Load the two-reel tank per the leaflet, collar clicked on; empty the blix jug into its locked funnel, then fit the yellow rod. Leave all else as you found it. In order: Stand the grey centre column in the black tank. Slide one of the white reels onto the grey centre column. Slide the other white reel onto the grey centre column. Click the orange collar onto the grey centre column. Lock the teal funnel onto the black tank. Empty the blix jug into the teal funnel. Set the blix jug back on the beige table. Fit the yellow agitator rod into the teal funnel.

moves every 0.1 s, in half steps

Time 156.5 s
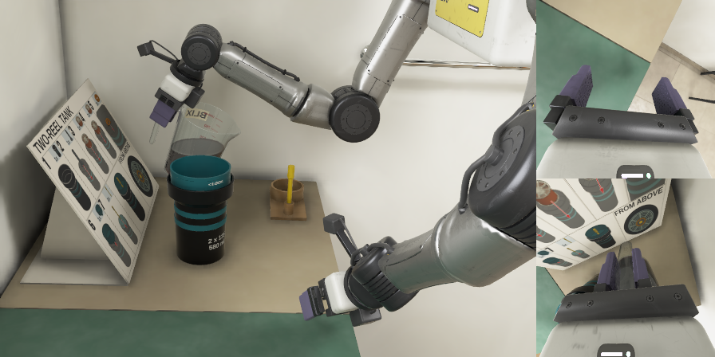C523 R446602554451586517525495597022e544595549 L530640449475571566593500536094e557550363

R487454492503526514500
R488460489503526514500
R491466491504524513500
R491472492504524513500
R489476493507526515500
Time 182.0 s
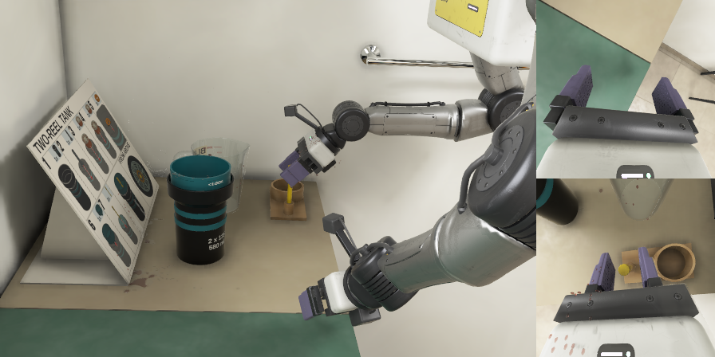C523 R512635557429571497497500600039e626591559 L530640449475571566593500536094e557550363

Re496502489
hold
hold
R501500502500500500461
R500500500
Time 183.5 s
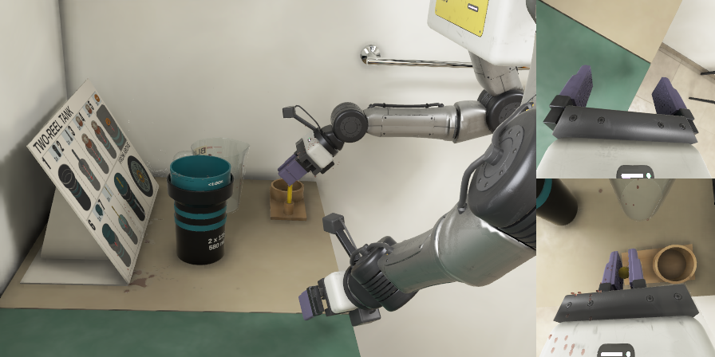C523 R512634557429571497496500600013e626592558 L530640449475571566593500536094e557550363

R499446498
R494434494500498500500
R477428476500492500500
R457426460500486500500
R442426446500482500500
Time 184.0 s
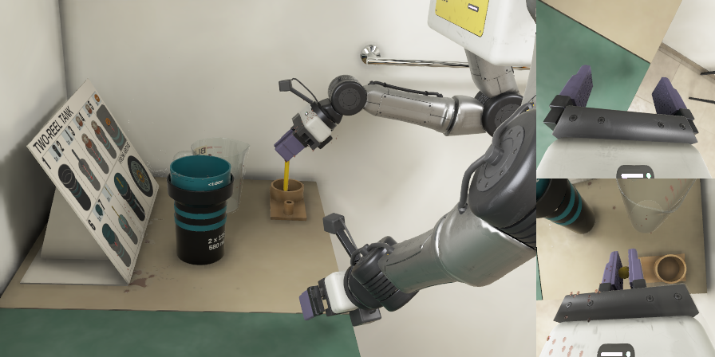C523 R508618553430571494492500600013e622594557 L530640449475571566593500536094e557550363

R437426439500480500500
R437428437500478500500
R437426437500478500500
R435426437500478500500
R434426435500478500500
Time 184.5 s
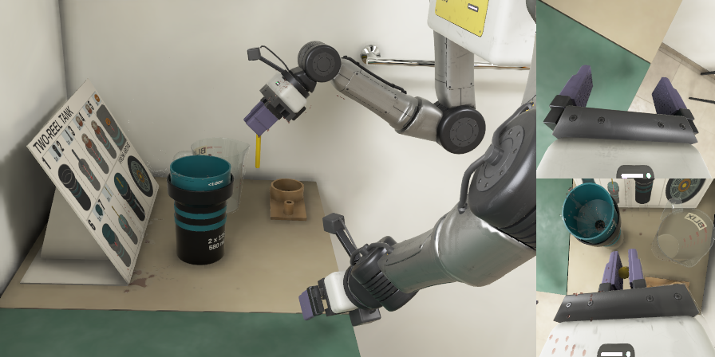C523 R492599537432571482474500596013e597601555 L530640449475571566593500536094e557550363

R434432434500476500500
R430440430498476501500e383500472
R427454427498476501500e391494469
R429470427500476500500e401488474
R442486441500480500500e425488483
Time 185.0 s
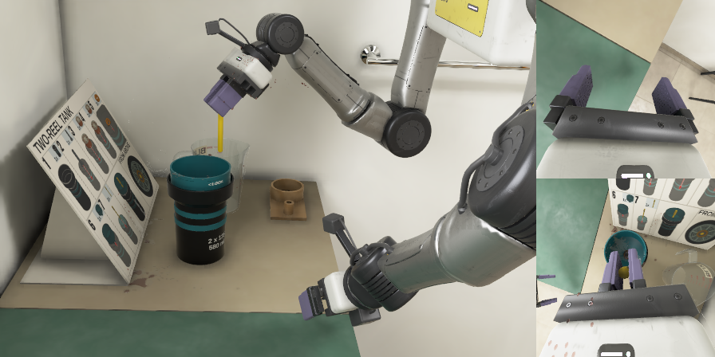C523 R474585518437571468454500589013e567601549 L530640449475571566593500536094e557550363

R459496459500486500500
R477500474498490501500
R487500487
R494500496
hold
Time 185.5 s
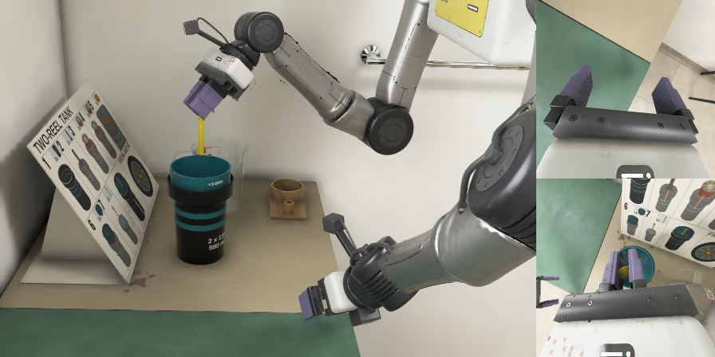C523 R468585512440571462447500585013e560600547 L530640449475571566593500536094e557550363

hold
hold
hold
R501514502
R501532502
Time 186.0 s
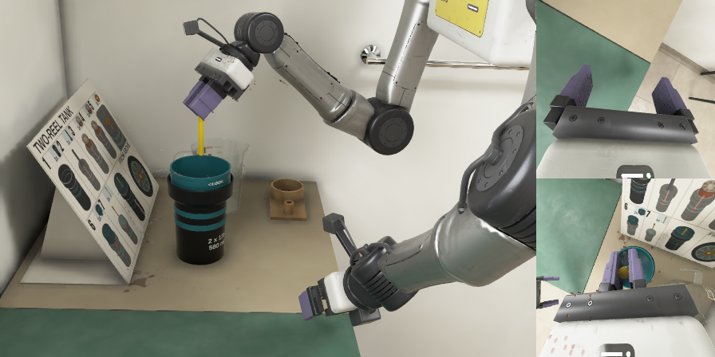C523 R468585512440571462447500585013e560600547 L530640449475571566593500536094e557550363

R501558502
R500576500
R502586499
R502580499
R500562500
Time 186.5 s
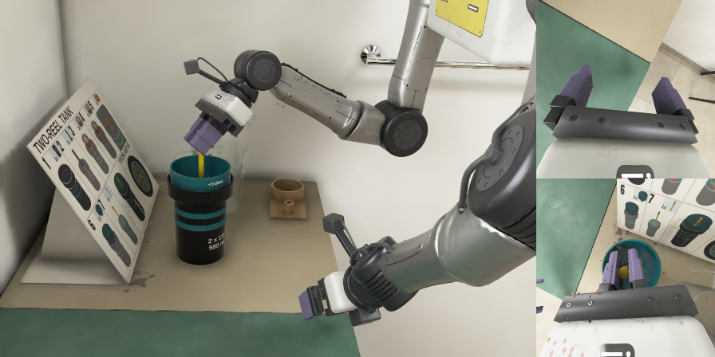C523 R468604512440571462447500585013e569602550 L530640449475571566593500536094e557550363

R500544500
R500534500
R501532502
R501530502
R500524500
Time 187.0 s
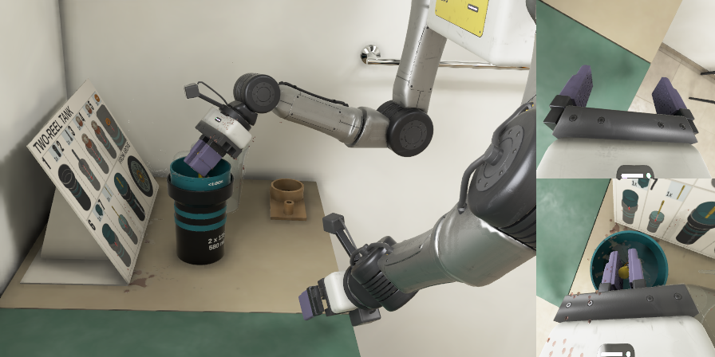C523 R468613512440570462447500585013e572602552 L530640449475571566593500536094e557550363

R500514500e506500494
hold
hold
R500504500502500499500
hold
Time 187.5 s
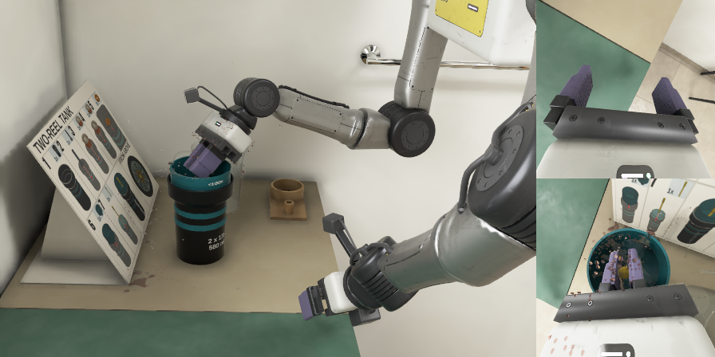C523 R468615512440570462447500585013e572602551 L530640449475571566593500536094e557550363

hold
hold
R500502500500500500523
hold
R500500500
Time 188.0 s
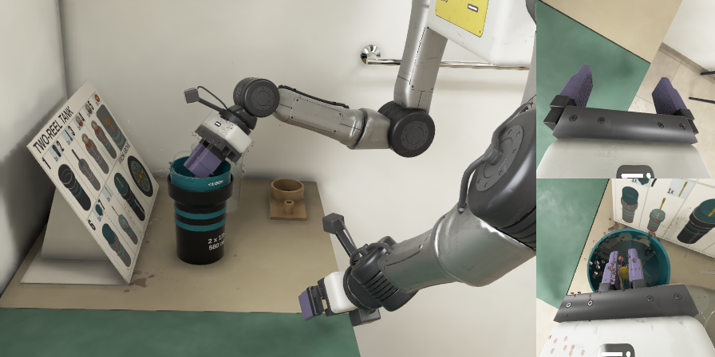C523 R468615512440571463447500585016e572602551 L530640449475571566593500536094e557550363

hold
R500498500
R503498501500500500526
R508492504
R516482509
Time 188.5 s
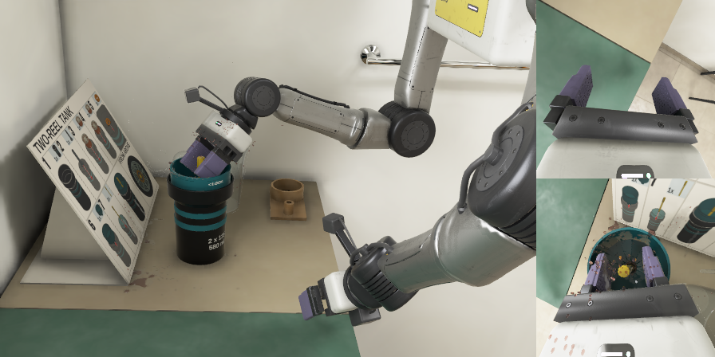C523 R469614512440571463447500585054e573602551 L530640449475571566593500536094e557550363

R524470515
R532464519
R537462522
R540462527503500501534
R548462537503502501500
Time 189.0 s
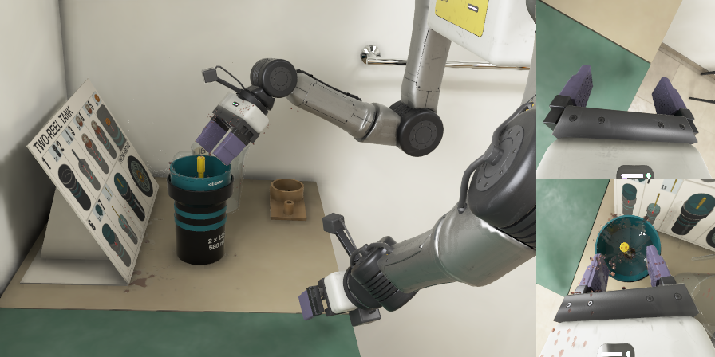C523 R477605517440571463447499585060e578603555 L530640449475571566593500536094e557550363

R555460545504504501500
R561462549504506501500
R559464550504506501500
R544474538504504501500e539498516
R527484525
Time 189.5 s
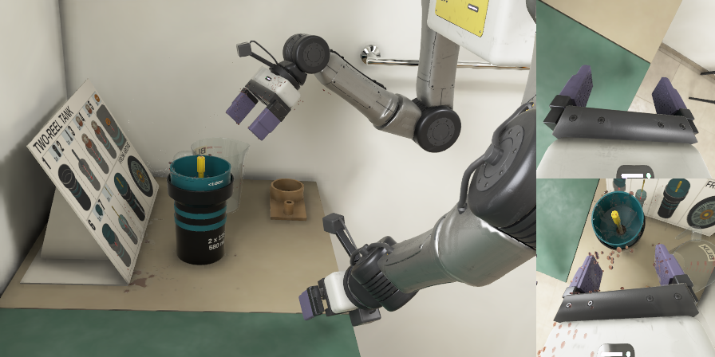C523 R491596529438571468451496587087e589602561 L530640450475571566593500536094e557550363

R512494511
hold
hold
R499500498
hold
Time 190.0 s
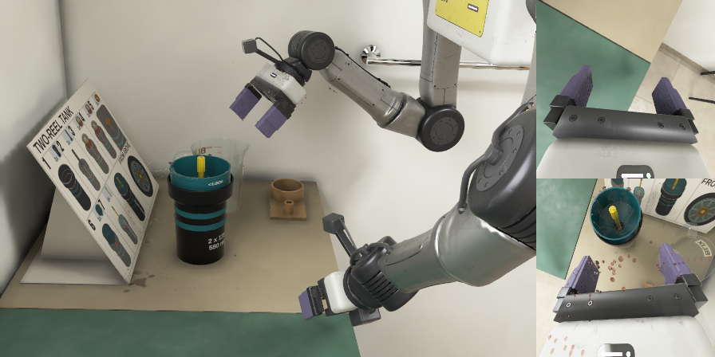C523 R492595531438572469451495587094e591602562 L530640449475571566593500536094e557550363

hold
hold
hold
hold
hold
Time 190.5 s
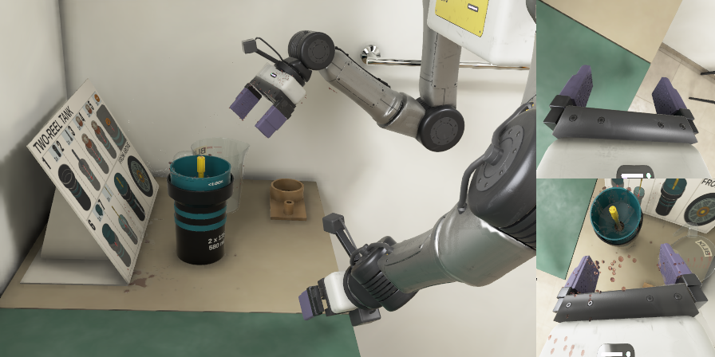C523 R492595531438572469451495587094e591602562 L530640449475571566593500536094e557550363

hold
hold
hold
hold
hold
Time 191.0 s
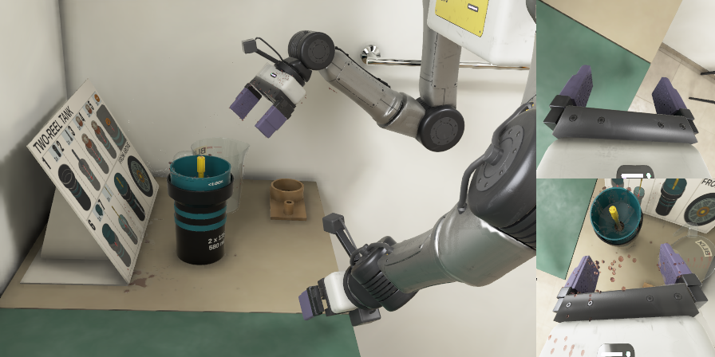C523 R492595531438572469451495587094e591602562 L530640449475571566593500536094e557550363

hold
hold
hold
hold
hold
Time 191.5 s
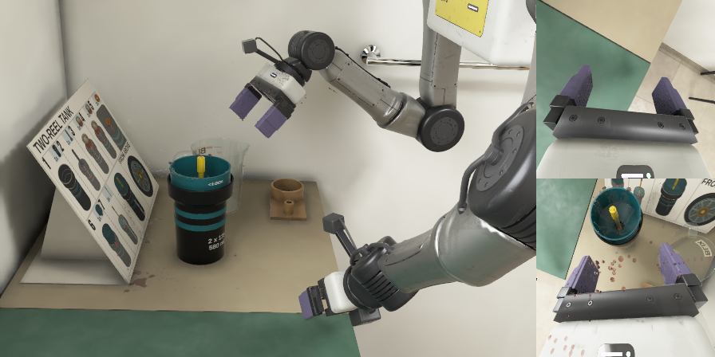C523 R492595531438572469451495587094e591602562 L530640449475571566593500536094e557550363

done
